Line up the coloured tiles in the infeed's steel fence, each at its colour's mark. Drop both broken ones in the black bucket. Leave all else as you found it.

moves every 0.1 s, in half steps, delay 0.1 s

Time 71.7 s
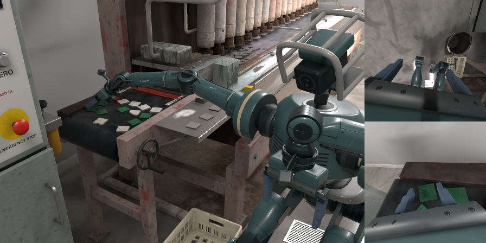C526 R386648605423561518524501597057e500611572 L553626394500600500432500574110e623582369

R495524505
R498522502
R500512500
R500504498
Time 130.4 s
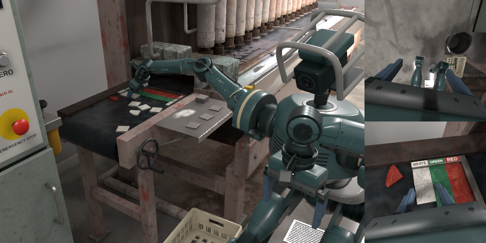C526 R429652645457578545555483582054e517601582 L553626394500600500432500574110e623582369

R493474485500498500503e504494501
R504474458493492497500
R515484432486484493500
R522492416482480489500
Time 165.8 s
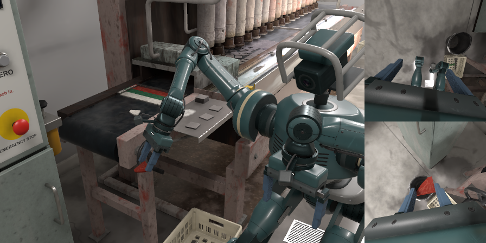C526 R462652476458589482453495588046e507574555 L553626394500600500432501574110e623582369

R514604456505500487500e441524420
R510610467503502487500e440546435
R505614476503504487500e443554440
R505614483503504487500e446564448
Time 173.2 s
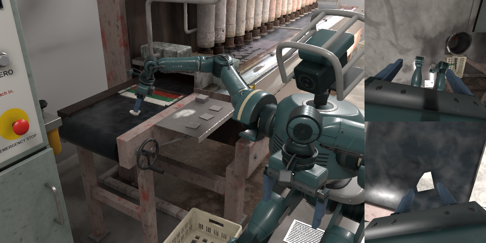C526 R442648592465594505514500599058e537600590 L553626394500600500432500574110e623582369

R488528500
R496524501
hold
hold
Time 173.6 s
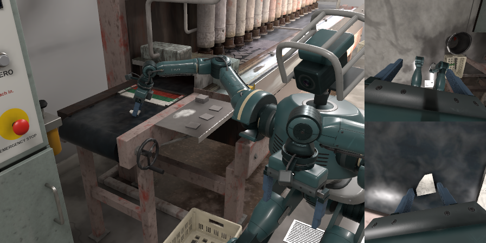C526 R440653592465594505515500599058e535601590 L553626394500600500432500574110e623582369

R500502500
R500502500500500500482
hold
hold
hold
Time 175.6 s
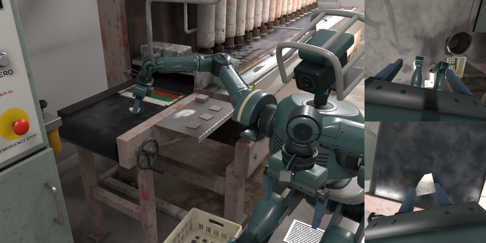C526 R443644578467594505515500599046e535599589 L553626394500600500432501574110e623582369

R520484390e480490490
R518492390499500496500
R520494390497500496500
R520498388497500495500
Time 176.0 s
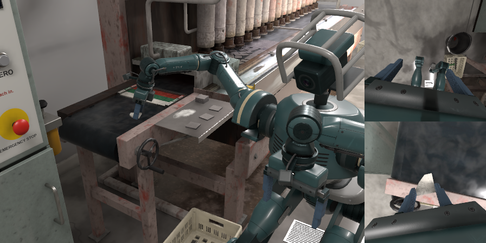C526 R447641556470595505516499599046e531596587 L553625394500600500432501574110e623582369

R520498388499500494500
R520498388499500494500
R520498390
R518500398499500496500
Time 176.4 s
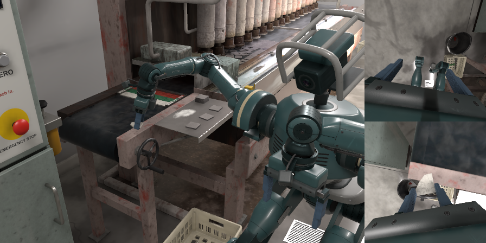C526 R451641532474596505517500599046e521597583 L553626394500600500432501574110e623582369

R515502405e423550465
R515504415497502496500e426554460
R512504428e452516463
R511504436498500498500e476464464
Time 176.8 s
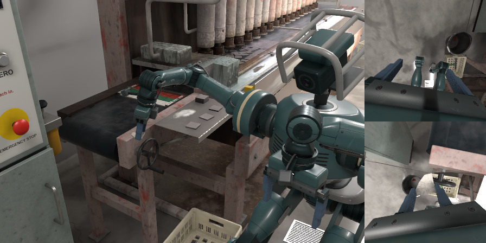C526 R455641514476597504518500598046e506605575 L553626394500600500432501574110e623582369

R511504432500500498500
R514510418499500496500
R516518401497500496500
R519526392497500496500
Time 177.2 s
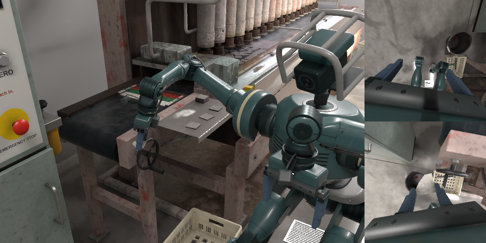C526 R457643498479598505518499598046e501593566 L553626394500600500432501574110e623582369

R519538394497500496500
R516560409497500496500
R514582428497500496500
R510596447497500495500
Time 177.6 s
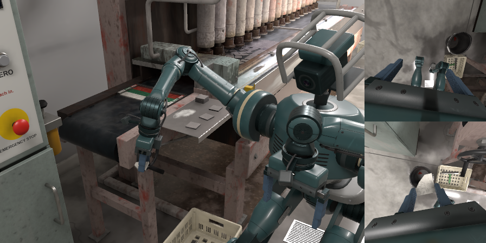C526 R461653478481598504519499598046e496581547 L553626394500600500432501574110e623582369

R506604460
R502608471497500496500
R503610477497500496500e467536450
R500610482497500496500e468544452
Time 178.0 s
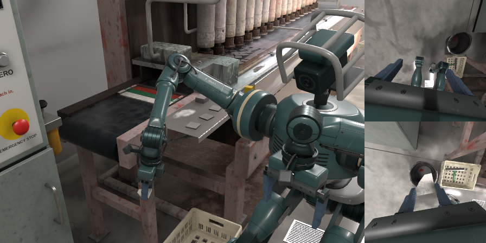C526 R463675470485599503519500598046e489584534 L553626394500600500432501574110e623582369

R501610485499500496500e472546451
R502610487499502496500
R502608489499502496500
R500596492497500496500
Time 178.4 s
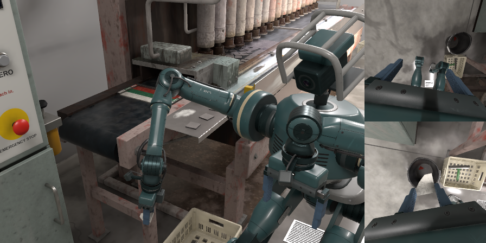C526 R463698467488599503520500598046e483594523 L553626394500600500432500574110e623582369

R501578494497500496500
R503552495499500496500e494522471
R502530498499500496500e501502465
R500512500
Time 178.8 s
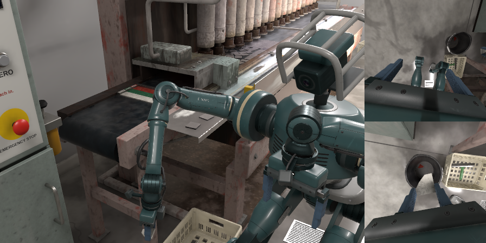C526 R464713466491600502520500598046e480603515 L553625394500600500432501574110e623582369

R498504500
hold
hold
R500498500500500500516
hold
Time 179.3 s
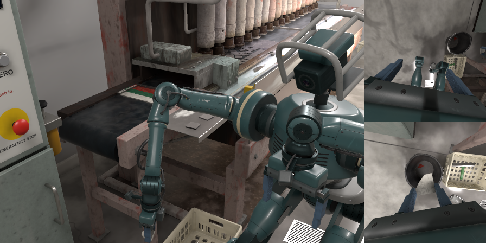C526 R463714466492600501520500598046e480602512 L553626394500600500432501574110e623582369

hold
hold
hold
hold
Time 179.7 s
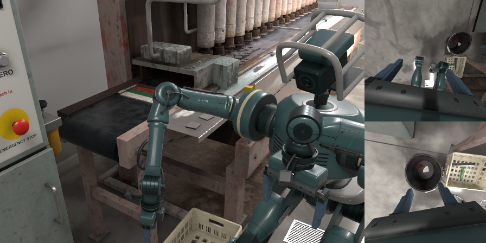C526 R463714466492600501520500598062e480602512 L553626394500600500432500574110e623582369

hold
hold
hold
R500472500500500500528
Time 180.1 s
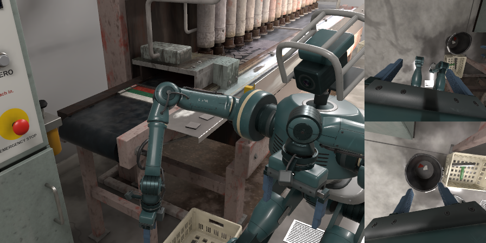C526 R463714466492600501520500598062e480602512 L553626394500600500432500574110e623582369

R500444500
R500428500
R500430500
R500430500
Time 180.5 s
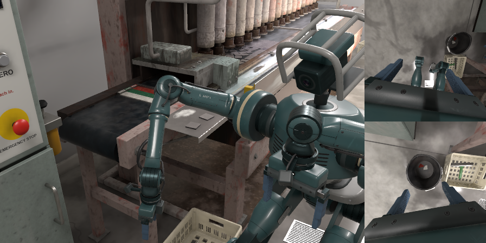C526 R463705466491600501520501598086e482596516 L553626394500600500432500574110e623582369

R500428500
R500428500
R500432500
R500448500
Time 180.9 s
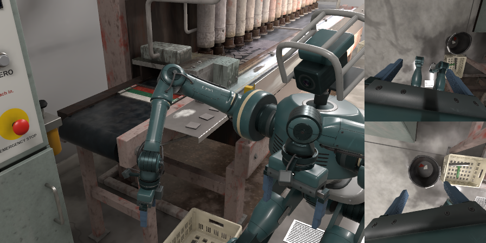C526 R463690466492600501520501598090e485589522 L553626394500600500432500574110e623582369

R500466500
R500484500
R500494500
R500500500500502500500
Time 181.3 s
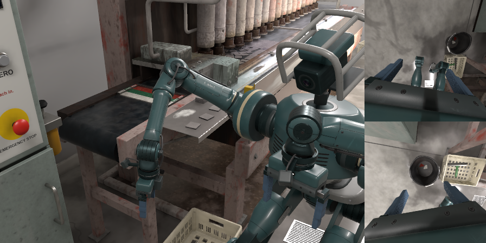C526 R463682466492600501520500598090e487585525 L553626394500600500432500574110e623582369

hold
R500500500
hold
hold
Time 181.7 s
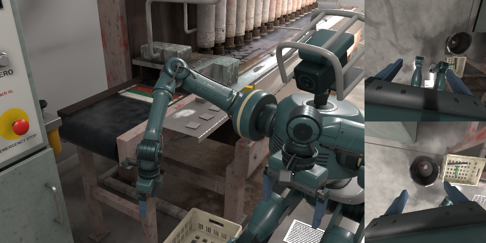C526 R463682466492600501521500598090e487585525 L553626394500600500432500574110e623582369

hold
hold
hold
hold
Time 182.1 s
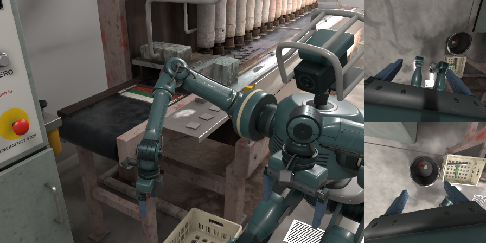C526 R463682466492600501521500598090e487585525 L553626394500600500432500574110e623582369

hold
hold
hold
hold
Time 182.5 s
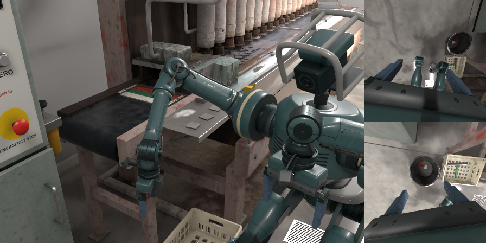C526 R463682466492600501521500598090e487585525 L553626394500600500432500574110e623582369

done
